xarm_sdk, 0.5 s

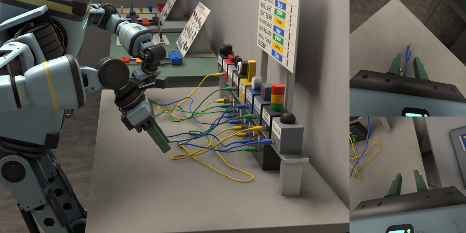R 344 -519 192, 56 0 -83, 1 -100 1, 33. L 303 471 34, -30 46 -83, 84 54 0, 33. Base. Camera 276 -1615 649, 8 94 -33, 100 -8 0
right.set_servo_cartesian([344.1, -519.3, 192.0, 179.3, -33.7, 1.0])
right.set_gripper_position(253)
left.set_servo_cartesian([302.5, 471.0, 34.5, -180.0, -33.5, 122.8])
left.set_gripper_position(253)
base.move(0.0, 0.0, 0.0)

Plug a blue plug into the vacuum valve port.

right.set_servo_cartesian([343.9, -519.1, 192.2, 179.2, -33.8, 1.0])
left.set_servo_cartesian([297.3, 484.4, 15.8, -180.5, -33.6, 122.6])
